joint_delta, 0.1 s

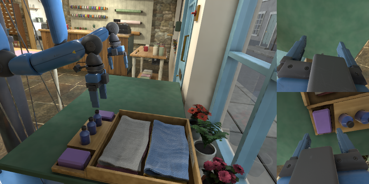R joints -17 5 106 -1 -106 17, 463 -106 878, 9 0 -100, -1 -100 0, 72. L joints 11 -2 121 2 -109 -101, 437 279 922, 19 0 -98, -98 1 -19, 85. Torso joints 717. Base. Camera 706 -673 1189, -13 91 -40, 98 17 6

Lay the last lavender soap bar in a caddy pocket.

R475444608474505515508 L509481530512517496503 B500500500
